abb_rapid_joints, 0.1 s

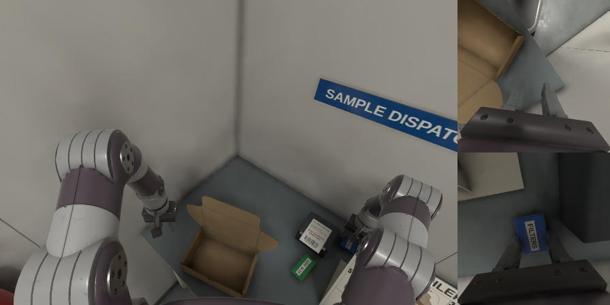R joints 37 72 5 77 0 27 2, 432 -466 16, -1 0 -100, 62 79 0, 51. L joints 8 16 41 102 1 21 -6, 383 232 163, 0 -1 -100, -6 100 -1, 34. Torso joints 775. Base. Camera 25 2 875, 72 3 -70, 4 -100 0
T_ROB_R: MoveAbsJ [36.7,72.1,4.9,76.9,-0.5,26.6,1.8], vmax, fine, tool0;
T_ROB_R: g_MoveTo 51.3;
T_ROB_L: MoveAbsJ [8.1,16.0,41.2,101.9,1.1,21.0,-5.8], vmax, fine, tool0;
T_ROB_L: g_MoveTo 34.4;
Set_torso [774.7];
Set_base [0.0,0.0,0.0];

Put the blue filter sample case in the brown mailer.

T_ROB_R: MoveAbsJ [36.5,65.2,4.7,81.3,-0.6,28.9,2.0], vmax, fine, tool0;
T_ROB_R: g_MoveTo 47.5;
T_ROB_L: MoveAbsJ [8.2,15.9,41.2,102.0,1.1,21.0,-5.9], vmax, fine, tool0;
Set_base [0.1,0.0,0.0];
